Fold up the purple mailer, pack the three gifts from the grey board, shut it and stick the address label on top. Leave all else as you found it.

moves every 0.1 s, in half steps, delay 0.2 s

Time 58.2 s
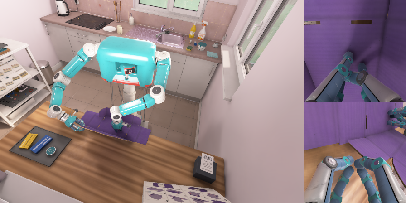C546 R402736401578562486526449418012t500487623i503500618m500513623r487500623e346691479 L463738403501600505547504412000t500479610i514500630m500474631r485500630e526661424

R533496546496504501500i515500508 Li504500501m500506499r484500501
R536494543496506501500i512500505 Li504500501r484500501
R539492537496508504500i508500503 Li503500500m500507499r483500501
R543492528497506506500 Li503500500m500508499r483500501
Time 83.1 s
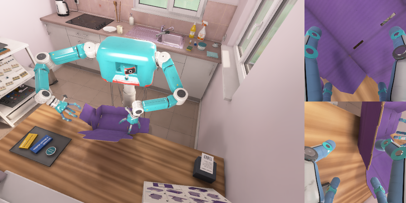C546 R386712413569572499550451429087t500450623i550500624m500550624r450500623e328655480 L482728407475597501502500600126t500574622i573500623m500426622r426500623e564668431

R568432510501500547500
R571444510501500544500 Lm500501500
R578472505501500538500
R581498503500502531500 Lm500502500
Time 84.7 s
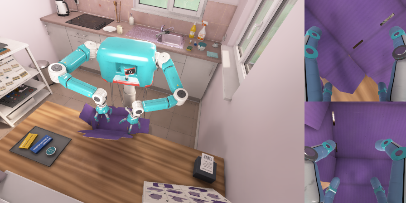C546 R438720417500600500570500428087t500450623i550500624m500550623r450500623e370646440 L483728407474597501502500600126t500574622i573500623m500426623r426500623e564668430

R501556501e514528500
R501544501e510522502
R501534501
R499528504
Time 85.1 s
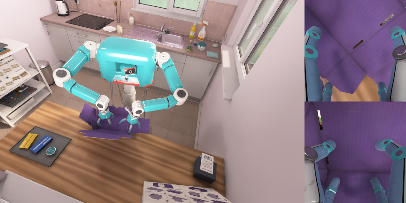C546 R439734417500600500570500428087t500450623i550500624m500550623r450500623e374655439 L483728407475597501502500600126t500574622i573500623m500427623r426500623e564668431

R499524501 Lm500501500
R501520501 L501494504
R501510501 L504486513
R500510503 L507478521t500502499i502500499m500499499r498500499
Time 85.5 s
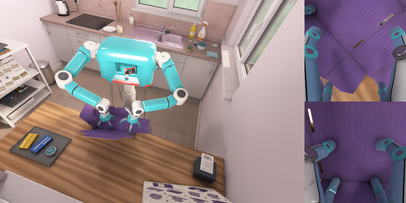C546 R439740417500600500570500428087t500450623i550500623m500550623r450500623e376659440 L483728407475597501502500600126t500574622i573500623m500427623r426500623e564668431

L511468526
L514456526t500503498i503500498m500496498r497500498
L518446521t500502499
L520438517t500503499i503500498m500496498r497500498
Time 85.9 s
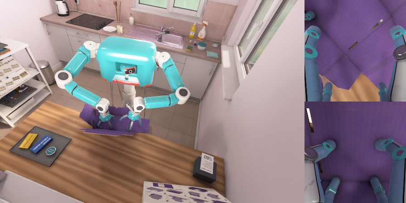C546 R439740417501600500570499428087t500450623i550500623m500550623r450500623e375660440 L484723412475597501502500600126t500575621i575500622m500426622r425500622e567666431

L518432513t500502499i503500499
L517440509
L510468504
L501490501
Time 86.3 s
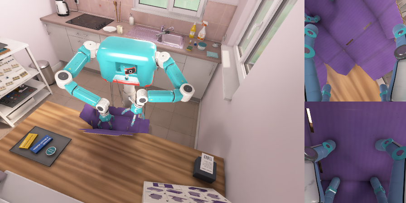C546 R439740417501600500570499428087t500450623i550500623m500550623r450500623e375660440 L488709416474597500502500600126t500578620i578500620m500422620r422500620e572659432

hold
hold
hold
R499510499501504504500
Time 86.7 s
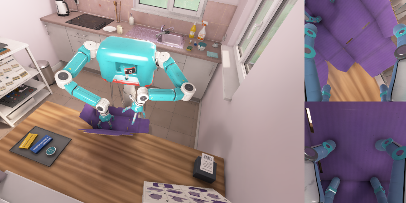C546 R439740417501600500570499428087t500450623i550500623m500550623r450500623e375660440 L489707416474597501502500600126t500578620i579500620m500422620r422500620e573657432

R496510496501508504500
R490510490500514503500
R486510486500516503500r501500500
R485510484501516504500i498500501m500502500r499500500
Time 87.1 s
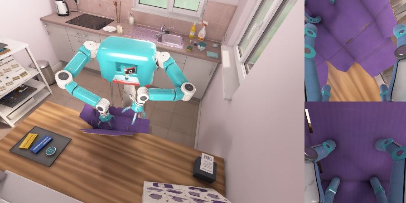C546 R439740416501600500567499426086t500450623i551500623m500549623r450500623e375660440 L489707416474597501502500600126t500578620i579500620m500422620r422500620e573657432

R485510484501518504500
R485512484500518503500i497500501r498500500
R485512484500518503500i496500501
R483512486501518504500r497500500
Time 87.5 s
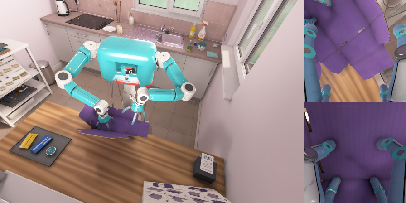C546 R438740413502600500559499419086t500450623i552500623m500550623r451500623e375660440 L489707416474597501502500600126t500578620i579500620m500422620r422500620e573657432

R485512487501516504500
R486512488500514503500i495500501
R487512490499510504500m500503501r497500501
R490512496500506506500i494500501
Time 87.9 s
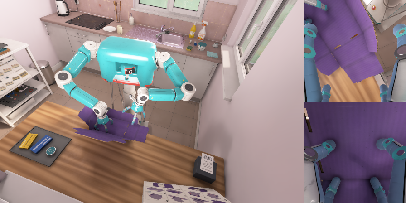C546 R436740410502600500550499413086t500450623i552500623m500550623r451500623e374661441 L489707416474597501502500600126t500578620i579500620m500422620r422500620e573657432

R492512497501504504500r497500501
Rr497500500
Ri494500501
Ri493500501r497500500 Lt500502498i502500498m500498498r497500498
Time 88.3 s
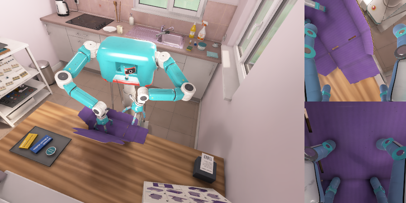C546 R436740409502600500548499412086t500450623i552500623m500549623r450500623e374661441 L489707416474597501502500600126t500578620i579500620m500422620r422500620e573657432

L499502496496502499500t500503498m500497498
Rm500504501 L499506493492502497500
Ri492500500 L497508491489502497500t500504498i504500498m500496498r496500498
L497508491489502497500i504500498m500496498r496500498
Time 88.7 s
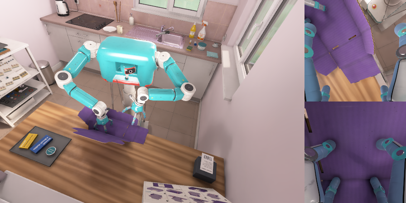C546 R436740409502600500547499412086t500450623i552500623m500549623r450500623e374661441 L489707416475597499503502600126t500581618i580500619m500420618r420500619e573657432

Rm500504500r497500500 L497508491490502496500t500505496i506500496m500495496r495500496
Rm500505500 L496508493490502496500t500502499i502500499m500498499r498500499
L496510493489504497500t500505496i505500496m500495496r495500496
L499510493489504497500t500503498i503500497m500497497r497500497
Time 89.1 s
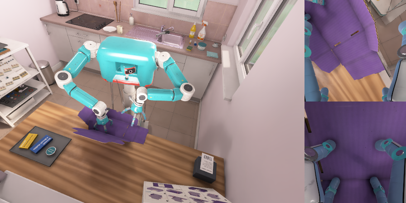C546 R436740409502600499547498412086t500450623i550500623m500549623r449500623e374661441 L489710414478597491505510599126t500585615i585500616m500415616r415500616e572658431

L499508493490502496500t500506495i506500495m500494495r494500495
Rm500506500 L497508491489502494500t500503498i503500498m500497498r497500498
Ri494500501 L497508491487502496500t500505496i507500496m500493496r493500496
L499510493489502497500t500503498i504500498m500496498r496500498
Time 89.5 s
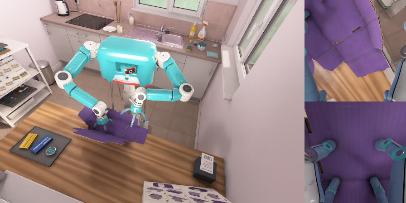C546 R436740409502600499547499412086t500450623i550500623m500549623r449500623e374661441 L488712412481597482508520598126t500591611i590500612m500410612r410500612e570659430

L499510493490502496500t500506495i506500495m500493495r494500495
Rm500507500r498500501 L497508491490502496500t500503497i503500498m500497498r497500498
L497508491489502497500t500506495i506500495m500494495r494500495
Ri495500501 L499510493489502497500t500504497
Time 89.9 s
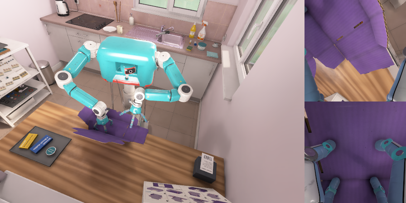C546 R436740409502600500547499412086t500450623i550500623m500549623r449500623e374661441 L488714410484595474510527596126t500596607i597500607m500403607r403500607e569660430

Rr499500500 L499516493493502496500t500505496i505500495m500495495r495500495
Rm500508500 L497522494497502497500t500505496m500497496
L497530494501502499500t500505495i503500496m500497496r497500496e494508500
L497538494504500499500
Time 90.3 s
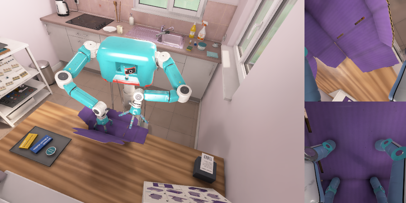C546 R436740409502600500547499412086t500450623i550500623m500549623r449500623e374661441 L488717409485594469512533594126t500600604i602500603m500398603r398500603e568661430

L499542493510500499500t500502497i503500497m500496496r498500497
L499542493516500499500
Rm500509500 L493532484516500499500
L491522473511500497500t500501499
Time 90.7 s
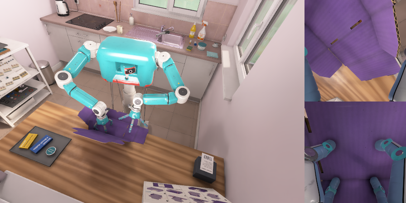C546 R436740409502600500547499412086t500450623i550500623m500549623r449500623e374661441 L488726408486596475513527595126t500604600i603500601m500397601r398500603e566664430

L489512463509500497500
Ri496500500 L488506459506500500500
L487506455503500500500
Rm500510499r500500501 L487508455504500499500t500501499
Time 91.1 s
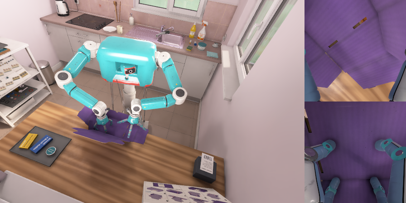C546 R436740409502600500547499412086t500450623i550500623m500549623r449500623e374661441 L486731402487598483513518597126t500604600i604500600m500396600r398500603e562666429

L489516466514500497500
L493524482521502496500t500501498
Ri496500501 L494520503520508497500
L495512521514512497500t500501498
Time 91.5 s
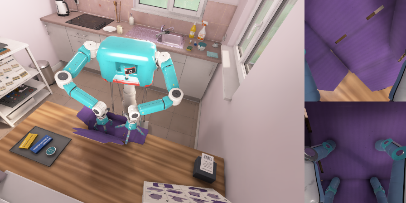C546 R436740409501600499547499412086t500450623i550500623m500549623r449500623e374661441 L484734395489599492514509599126t500604600i604500600m500396600r398500603e556667427

Rr500500499 L492504532508514500500
Rm500511500r500500499 L490494538506514506500
Ri497500501 L478490538508508517500t500502497
L468488531512500524500
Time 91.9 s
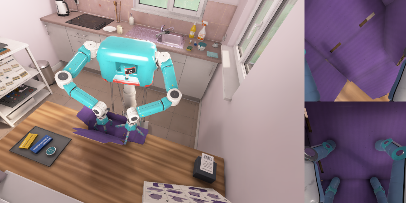C546 R436740409501600500547499412086t500450623i550500623m500549623r449500623e375661441 L483735398488599501521501598126t500604600i604500600m500395599r398500603e553668427

Rm500511499 L480494517512498516500m500499499
Rm500511499r500500501 Lt500502497
hold
Ri498500501 Lt500502497
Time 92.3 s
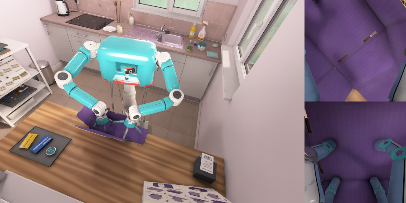C546 R436740409502600499547498412086t500450623i549500623m500549623r450500623e374661441 L479732402475597505521500598126t500604600i604500600m500395599r398500603e557670429

Rm500512499 Lt500502497
R493506501 Lt500502497
R494482506i499500501 Lt500502497m500499498
R497454511i497500501m500503500r502500500
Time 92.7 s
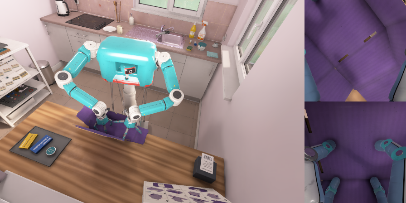C546 R436740409502600500547499412087t500450623i549500623m500550623r450500623e374661441 L479732402475597506521500598126t500605599i604500600m500395599r398500603e557670429

R507430521500500503500t500505499i492500499m500487500r509500499 L500502506
R509422530500498503500t500510499i486500498m500477499r515500499
R500422528500498500500t500503500i500500499m500497500r502500500
R485422525499498496500t500500501i504500500m500499500r498500500e464452509
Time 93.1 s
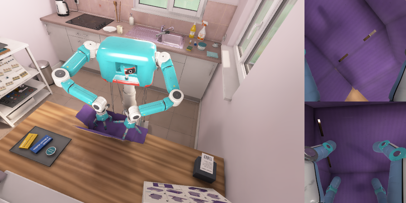C546 R436730413500600500547500412083t500453623i544500623m500549623r455500623e372656440 L479732402475597506522499598126t500605599i604500600m500395599r398500603e557670429

R464422521496500490500t500498500m500503500e437450524
R447426520496500484500t500501500i501500500m500498500r499500500 Le499498499
R439432520496500482500
R433442520495500477500i499500500m500499500r501500500
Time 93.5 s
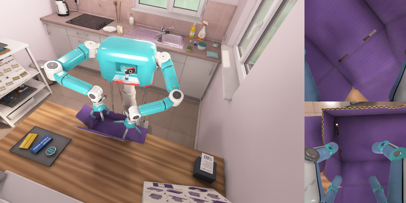C546 R429711418507600497548494412076t500455623i544500623m500545623r456500623e359643446 L479732402475597506522499598126t500605599i604500600m500395599r398500603e557670429

R423460524492498469500t500505499i492500499m500493499r508500499
R413474528491500462500t500501500i499500500m500499500r501500500
R409480530491500459500t500506499i492500499m500492499r507500499
R410490528489498460500t500501500i499500500m500499500r501500500
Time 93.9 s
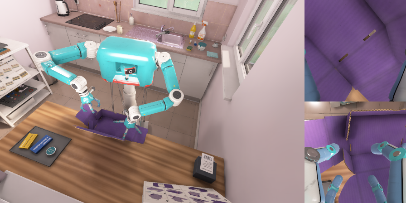C546 R415702422526596492546481413069t500459623i540500623m500541623r460500623e342640459 L479732402475597506522499598126t500605599i604500600m500395599r398500603e557669429

R415512527489498460500t500505499i492500499m500492499r508500499
R418530527491500459500t500500501i500500501m500500501r500500501
R415538527491500459500t500500501i501500501
R418542524488500462500t500501501i501500501m500501501r499500501
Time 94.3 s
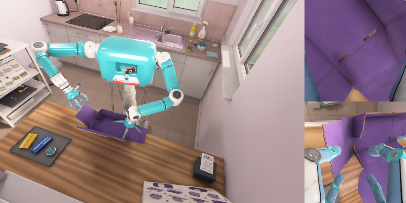C546 R396702428554583485537461415060t500462622i536500622m500536622r464500622e325639488 L478732402475597506522499598126t500605599i604500600m500395599r398500603e557669429

R435552519488500464500 Lm500500499
R449568516489498466500t500501500i499500500m500499500r501500500
R462580512491498470500t500505499i492500499m500492499r508500499
R472574511492500477500t500501500i499500500m500499500r501500500e505588511
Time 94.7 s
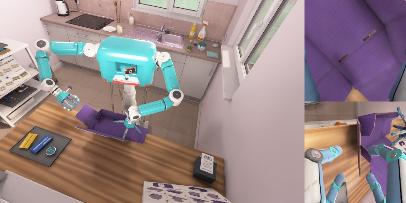C546 R380713432574564479523446419061t500463623i537500623m500537623r463500623e321643504 L478732402475597506522499598126t500605599i604500600m500395599r398500603e557669429

R487540507495500489500
hold
Lt500502498
Lm500499500
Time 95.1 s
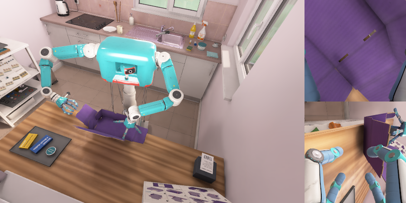C546 R375726433582552476515440422057t500465623i535500623m500535623r465500623e321658506 L478732402475597506522499598126t500605599i604500600m500395599r398500603e557669429

R503504500500498497500
R511522492499496496500e509538492 Lm500499499
R523534483497496494500e516562488
R530534482499496493500e519564488 Lt500502496
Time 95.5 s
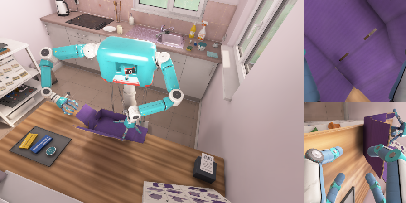C546 R375727433583551477515440422058t500464623i535500623m500535623r464500623e321659506 L478732403475597506522499598126t500604600i604500600m500396600r398500603e557669429

R533524485499496496500e517548486
R537510489e511528489 Lt500502497m500498498
R537494489t500498500i502500500m500502500r498500500
R530478493501500507500 Lm500498497
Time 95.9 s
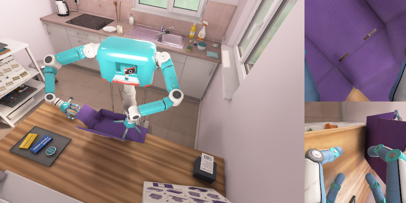C546 R383733429586547479515438423058t500464623i535500623m500536623r464500623e326672503 L478732402475597507522499598126t500604600i604500600m500396600r398500603e557669429

R524466496504500516500t500496500i504500500m500504500r496500500 Lt500501499i495500506m500500499r502500502
R520460497504500518500 Li488500510r509500507
R520462495504500516500t500496500i505500500m500505500r495500500 L501500504t500500499i489500509
R524466493504500513500 L501498504t500501499i489500507r509500506
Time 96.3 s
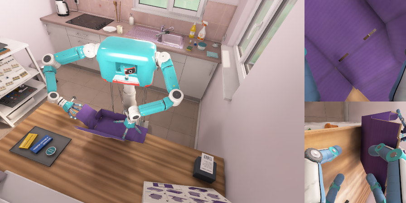C546 R388729428582554480520441422063t500461623i538500623m500538623r462500623e325669501 L478732403475597507522499598126t500605599i601500603m500395599r400500605e557669429

R530468493503500514500t500496500i505500500m500505500r496500500 Li488500508r511500508
R530468493503500514500r497500500 L503496503i488500508r512500508
R530470493504500513500t500496500i504500500m500504500r496500500e503468469 Li488500508r510500507
R533476493504500510500i503500500 L500496503i490500507r507500505
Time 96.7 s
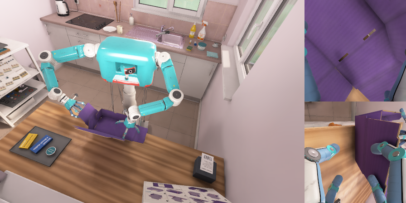C546 R394722426576563481526445421072t500457623i543500623m500543623r457500623e323660497 L478732403476597507522499598126t500604600i586500615m500395599r412500614e557669429

R537480492501500507500t500496500i505500500m500504500r496500500 L500496503i496500503m500499499r506500504
R538484491501500507500 L500494503i496500503r507500504
R538486491t500497500i505500500m500504500r496500500 Lt500497503i492500502m500503503r509500503
R540488492501500504500 L501494501t500496505i489500504m500504505r510500504
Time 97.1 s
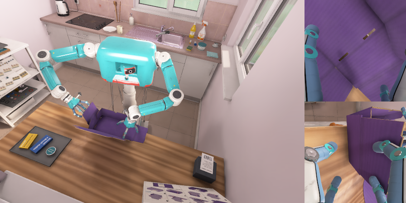C546 R402717424571568483530449419080t500453623i546500623m500546623r454500623e324655490 L479731403476597507522498598126t500604600i577500621m500396600r422500620e557669429

R540490492t500498500i504500500 Lt500496504i490500503m500505505r509500503
R540494489500500503500t500499500 L500496503t500496504i493500503m500505505r507500503
R540498489t500499500i503500500r499500500 L499496501i495500502r505500502
R540500492m500501500 L500496503t500497503i496500501m500504504r504500501
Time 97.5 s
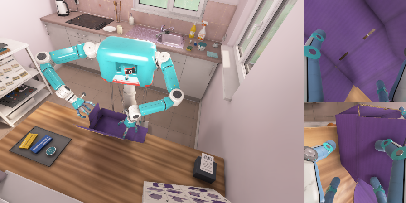C546 R410715422569570483531450419085t500451623i550500623m500549623r451500623e327655484 L479731403476597507522498598126t500601604i566500625m500399603r432500625e557669429

R535500493e515504472 Lm500504504
R521498496 L499496501
Rm500502500 L499496501m500505505
hold
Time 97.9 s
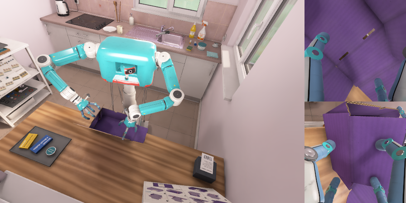C546 R418716420569571483531450419086t500450623i551500623m500549623r450500623e330657477 L479730403476597507522498598126t500599606i561500627m500400604r437500626e557669429

L499496504
Rm500503500 L500496503
Ri501500500
Ri499500500
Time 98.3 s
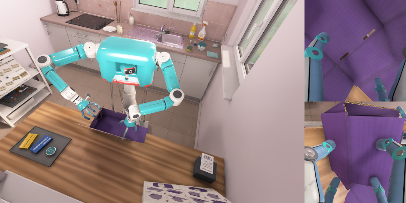C546 R418716420569571483531450419086t500450623i551500623m500549623r450500623e331657476 L479730403476597507522498598126t500598606i561500627m500401605r437500626e557668428

Rm500503500 Lm500504504
Lt500499500
Rm500503500
hold
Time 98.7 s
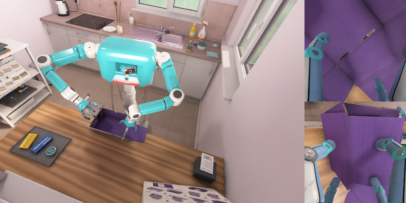C546 R418716420569571483531450419086t500450623i551500623m500550623r450500623e331657476 L479730403476597507522498598126t500598606i561500627m500401606r437500626e558668428

Lt500499501i499500500r501500501
Rm500503500 Lm500505504
hold
hold
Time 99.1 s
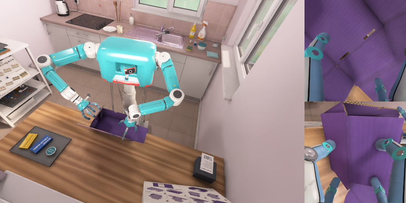C546 R418716420569571483531450419087t500450623i551500623m500550623r450500623e330657476 L479730403476597507522498598126t500598606i560500627m500401606r438500626e558668428

Lt500498501
hold
Lm500505504
Li499500500m500505505r501500500
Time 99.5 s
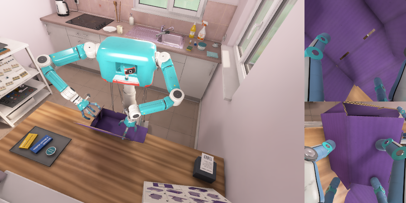C546 R418716420569571483531450419087t500450623i551500623m500550623r450500623e331657477 L479730403476597507522498598126t500597606i560500627m500402606r438500627e558668428

Lt500498502m500505505
hold
hold
hold
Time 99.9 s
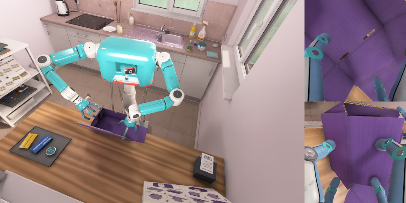C546 R418716420569571483531450419087t500450623i551500623m500550623r450500623e331657477 L479729403476597507522498598126t500597607i559500627m500402607r439500627e558668428

Rm500503501
hold
hold
hold
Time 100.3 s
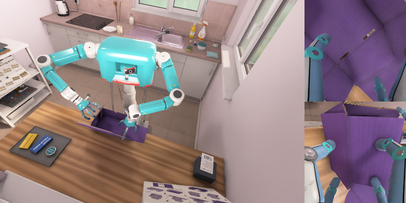C546 R418716420569571483531450419087t500450623i551500623m500551623r450500623e331657477 L479729403476597507522499598126t500596607i559500627m500402607r439500627e558668428

Rm500502500
hold
hold
Rm500502499
